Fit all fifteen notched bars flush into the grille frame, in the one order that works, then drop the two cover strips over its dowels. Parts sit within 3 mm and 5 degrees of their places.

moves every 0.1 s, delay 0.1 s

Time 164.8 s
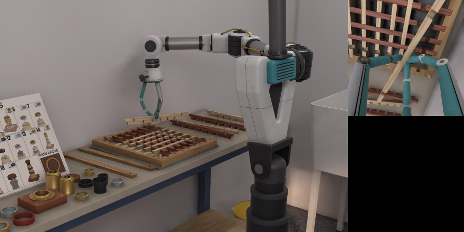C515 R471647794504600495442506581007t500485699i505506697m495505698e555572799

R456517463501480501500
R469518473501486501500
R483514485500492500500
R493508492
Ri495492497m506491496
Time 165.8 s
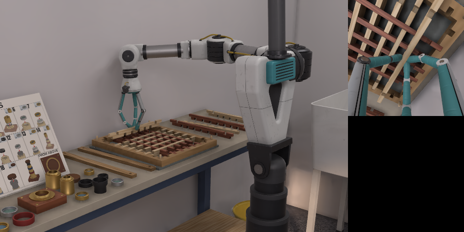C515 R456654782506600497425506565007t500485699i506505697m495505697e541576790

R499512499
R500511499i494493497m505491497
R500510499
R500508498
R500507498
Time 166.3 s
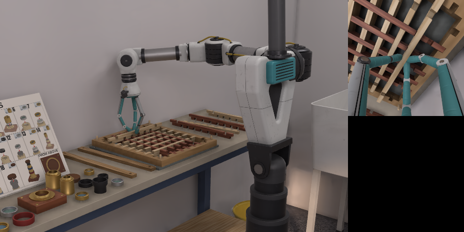C515 R456659782507600498425506566007t500485699i506505697m495505697e540578789

R500506499
R501504499
hold
hold
hold
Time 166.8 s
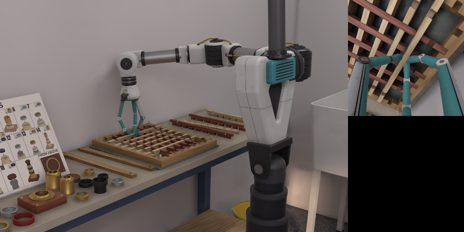C515 R456661782507600498425506566007t500485699i506505697m495505697e540579789

hold
Rt500509497i496495498m504493498
Rt500503499i499498499m501497499
Rt500499500i501500500m499500500
Rt500499500i501501500m499501500
Rt500498500i502501500m498501500
Rt500498500i502501500m497501500
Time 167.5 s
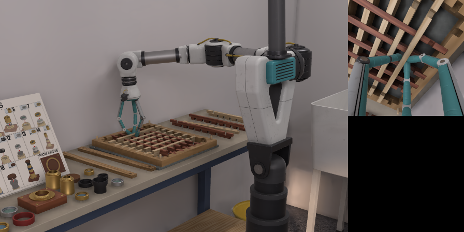C515 R456661782507600498425506566010t500483699i507506697m495506697e540579789

hold
Rt500501500i502501500m496501501
hold
R500497499t500502500i503500501
R500493499m496501502
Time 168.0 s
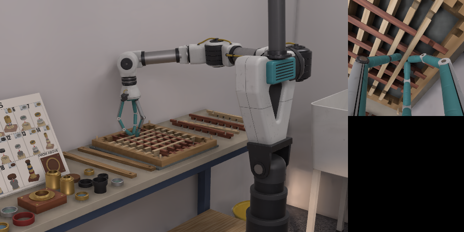C515 R456661782507600498425506566012t500483699i508507697m494507697e540579789

R500486499500500501500m495501502
R502480499501500503500
R507474501501503504500i502502500m496501500
R514473506501508504500t500499500i504502501m496501500
R527479515501517504500i504502501
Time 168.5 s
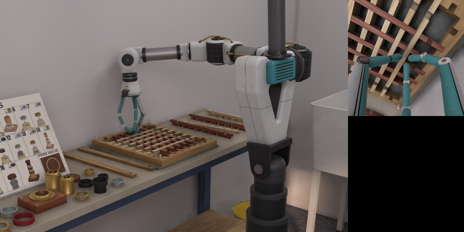C515 R457655783504600499426504567017t500484699i511508698m488508699e544576792

R541487525502526504500m498501501
R555495534502536503500i502500501m498501501
R565497540501542502500e568495533
R570498543500546500500t500499500m499500500
R572498545499547500500
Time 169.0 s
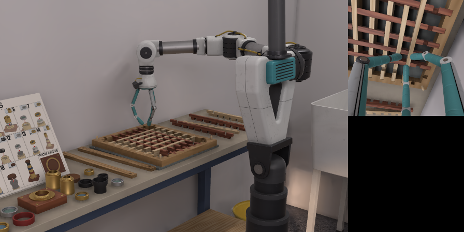C515 R474651794499600501458499591023t500483699i515509699m485509700e566573804

R573499545499548499500
R573499545500548499500
R573499545500549499500
R572500544500548499500
R568506541500545500500e565502502
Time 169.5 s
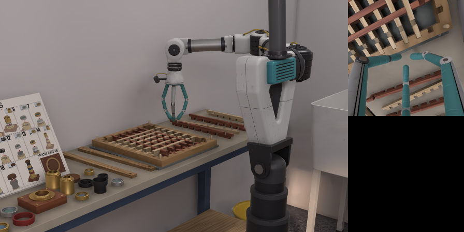C515 R502651812500600500521500598023t500482699i515509699m484509699e594573811

R560513537500540500500
R547519528500531500500
R533521519500522499500
R518516510
hold
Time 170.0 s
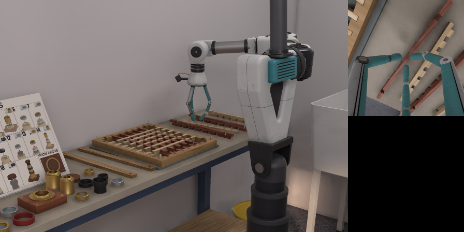C515 R523657825500600500563501578023t500482699i515509699m484509699e610575810

hold
R501499499
hold
hold
R500504499
R500509499
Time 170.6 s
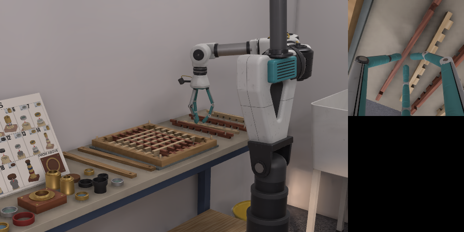C515 R524659826500600500565500576023t500482699i515509699m484509699e611575810

R500512499
R500512499
R500510498
R500508498
R500506498
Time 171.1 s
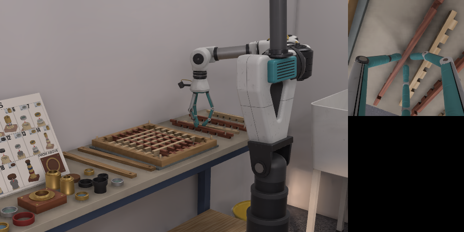C515 R524664826500600500565500576023t500482699i515509699m484509699e610577810

hold
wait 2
Rt500502500i498499500m502499500
Rt500504500i496498500m504498500
Ri496498500m504498500
Rt500504500i496498500m504497500
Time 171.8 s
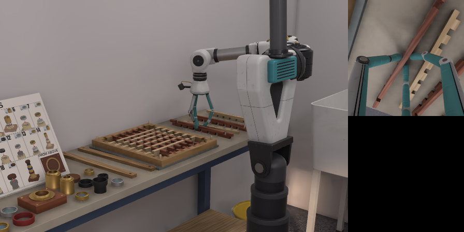C515 R524665826500600500565500576018t500484699i513508699m487508699e610578810

Rt500499500i496497500m504497500
Ri496497500m500499500
Ri495497500m499500500
Ri495497500
Ri495496500
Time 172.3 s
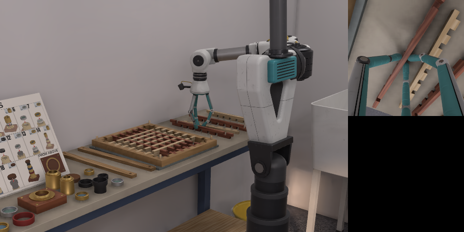C515 R524665826500600500565500576014t500483700i508506700m489507700e610578810

Ri498498499m502499500
Rt500505498i494495496m507496497
Rt500510497i489492494m512493495
Rt500512496i487491493m513493494
R500496499m509494496
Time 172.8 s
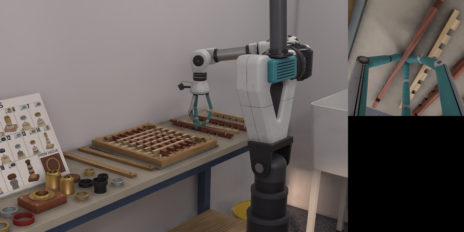C515 R524665826500600500565500576007t500484699i503504699m494504698e610578810

R500492499i489491495m510494496
R500485499i490491495
R500479498
R500473498
R500470498
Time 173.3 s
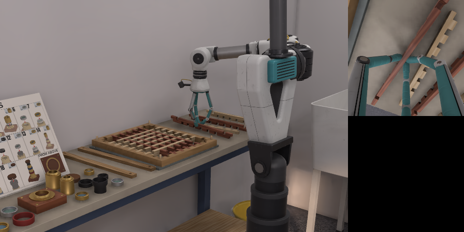C515 R524660826500600500565500576006t500484699i503504698m494504698e611576810

R500470499
R501474499
R500482499
hold
hold
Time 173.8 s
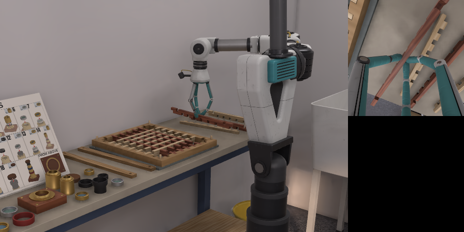C515 R524651826500600500565500576006t500484699i503504698m494504698e611573810

hold
hold
R496492493
R490487486499500500500
R478484472498500500500
R466486459498500499500e469494502
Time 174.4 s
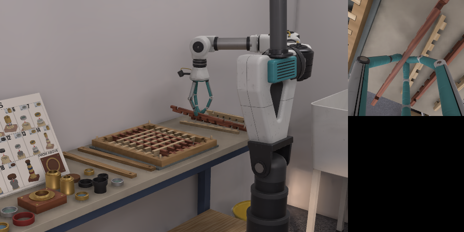C515 R522649824500600500565500576006t500484699i503504698m494504698e609573810

R454491446498499499500e457493501
R446494437498499499500
R442497431
R441498428499499500500i491490495
R440499427
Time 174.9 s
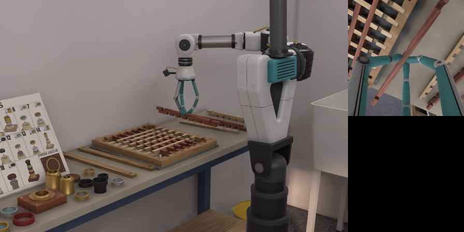C515 R504646803501600497564502577006t500484699i503504698m494504698e589571810

R440499427e433498486
R440498427500499501500
R440498428
R440498428500499500500
R441500428499499500500
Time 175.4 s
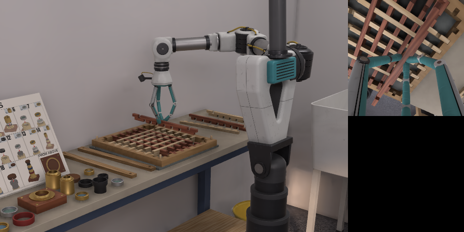C515 R480646775501600497563502578006t500484699i503504698m494504698e561570802

R445506432
R451513440500499501500
R463518453500499501500
R474519467
R486515481
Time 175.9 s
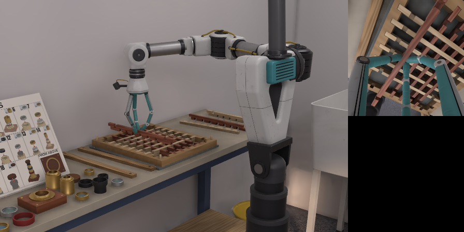C515 R460651751502600496562502579006t500484699i503504698m494504698e540573789

hold
R498502496
hold
hold
R500503499
R501507499500501501500
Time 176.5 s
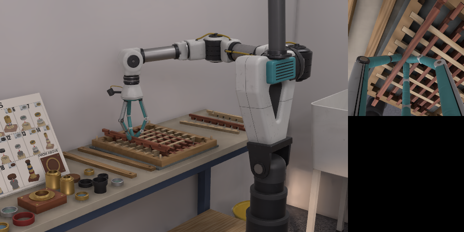C515 R458653749501600496562502579006t500484699i503504698m494504698e538574788

R501511499
R501512499
R501511499
R500510499
R500508498
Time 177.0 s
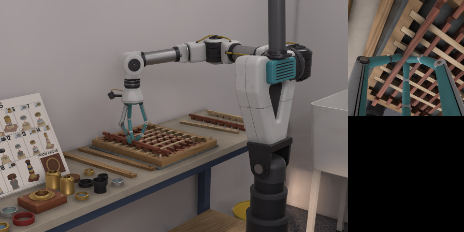C515 R458658749500600496562503578006t500484699i503504698m494504698e539577788

R500507498
R500505498
R500504499
hold
R500501499
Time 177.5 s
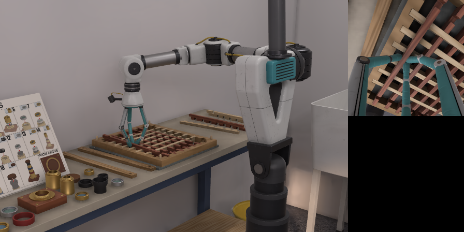C515 R458661749500600496562503578006t500484699i503504698m494504698e538578788

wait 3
Rt500506498i496495498m505497498
Rt500499500i499500500m500500501
Ri501500500m499500500
Rt500499500i502501500m499501500
Rt500498500i503501500m498501499
Rt500498500i503501500m498501500
Rt500498500i504501500m498501500
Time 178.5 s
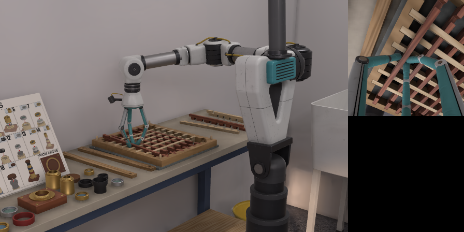C515 R458661749500600496562503578011t500481699i504505698m492506698e538578788

Rt500501500
R500498498t500502500i504501501m498501500
R500495498t500504500
R500490499i504501502
R500484499i504500501
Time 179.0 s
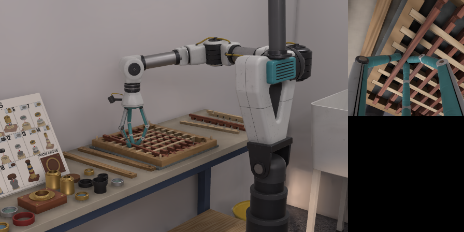C515 R458660749500600496562503578013t500483699i508506699m490507698e538578788

R500484499i503501500m497501501
R500488498t500499500i506503500m496502501
Rm496502501
Rt500498501i504502501m497501501
R501498499
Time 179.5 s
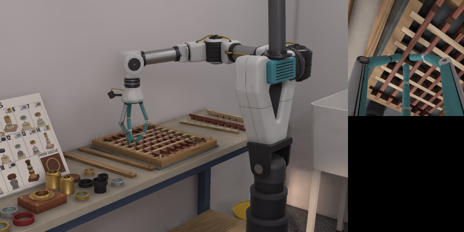C515 R458656749500600496562503578023t500482700i515510700m485509699e538576788

Ri501500500
hold
R503495502e502495502
R507488506501500500500
R517483517502500500500
R529484529502500500500
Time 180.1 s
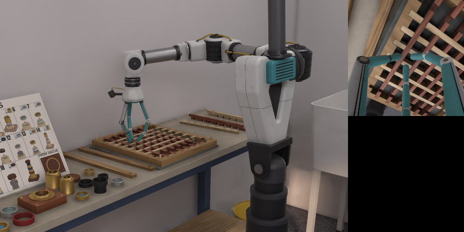C515 R460654751500600497562502578023t500482700i515509699m485509699e540573790

R542489544503501500500
R553494556
R559497563502501500500
R563498566
R564498567
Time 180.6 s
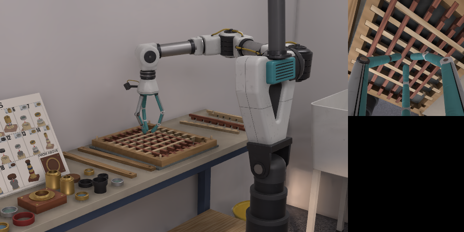C515 R476651769500600500563501577023t500482700i515509699m485509699e562571803

R564498567e574498523
R563498568
R563499568
R564499568500501499500
R564499568
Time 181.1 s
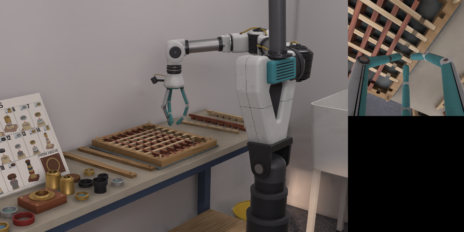C515 R501651796499600500563501577023t500482700i515509699m485509699e592571810

R564499568
R564499568501501499500
R564499568e556503495
R564498568e551501493
R564498568501501500500e546502492
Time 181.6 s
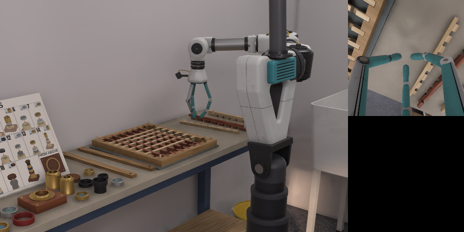C515 R528651826500600500564500577023t500482700i515509699m485509699e616573810

R564498568e539502492
R564498568
R564498568
R562502565
R557509560501501499500
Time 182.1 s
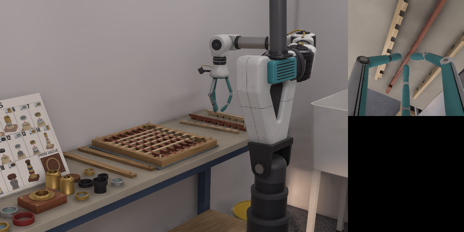C515 R553651853500600500565501576023t500482700i515509699m485509699e629574806

R547515549
R535520536
R522518522
R512511511
hold
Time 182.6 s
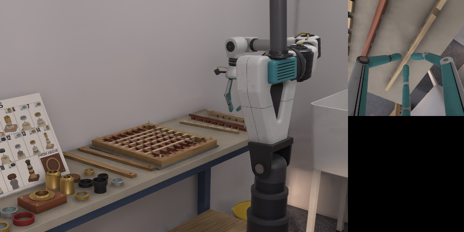C515 R566657867500600500566500576023t500482700i515509699m485509699e631576806

hold
R500499498500500500500
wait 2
R499503498
R499509498
R500512498
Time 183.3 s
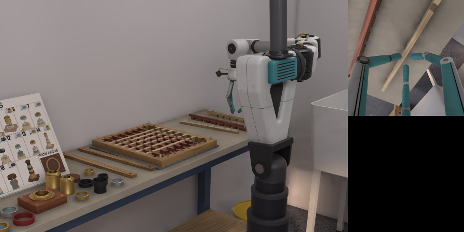C515 R567659868500600500566500576023t500482700i515509699m485509699e631577806

R500513498
R500510498
R500508498
R500505498
R500503498
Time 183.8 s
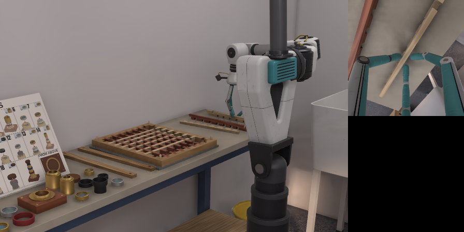C515 R567664868500600500565500576023t500482700i515509699m485509699e631578806

hold
hold
hold
Rt500506499i496497500m504498500
hold
Rt500505500m504498500
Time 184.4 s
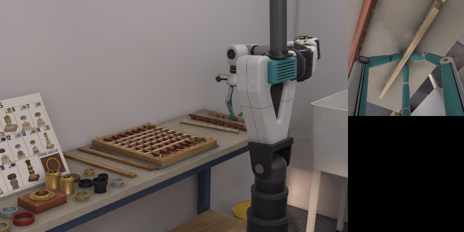C515 R567665868500600500565500576018t500485699i513508699m487508699e631578806

Rt500499500i496497500m499500500
Ri496497500
Ri499499500
Rt500508498i497498498m506496498
Rt500512497i492495496m512493496
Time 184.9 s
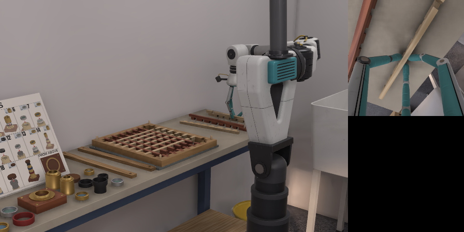C515 R567665868500600500566500576017t500484700i510507700m487508699e631578806

Rt500514496i488491495m514491495
Ri490490495m509491496
R500497498i494490496m505491497
R500494498t500511496m504491497
R500488499i492492496m508492496
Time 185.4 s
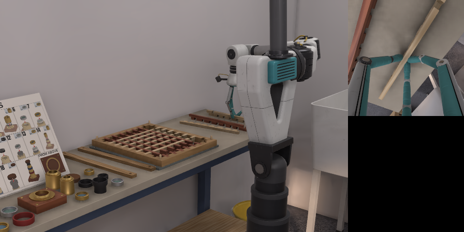C515 R567664868500600500566500576008t500486699i505506698m494506698e631578806

R500482499
R500476498
R500471498
R500469498e501490499
R501471498
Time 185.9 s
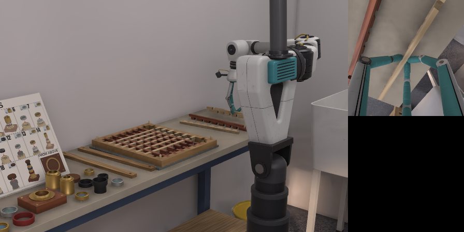C515 R567656868500600500565500576007t500486699i505506698m495506698e631576806

R501478498
R501486498
hold
R500496499
hold
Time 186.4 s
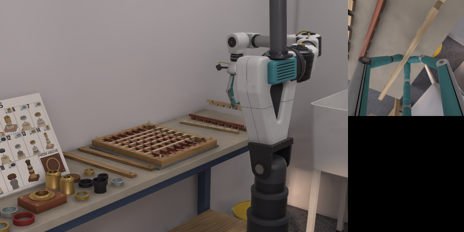C515 R567651868500600500565500576007t500486699i505506698m495506698e632574806

hold
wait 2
R497493492499502501500
R493488484499505502500
R485485469498511503500
R478487454498516504500
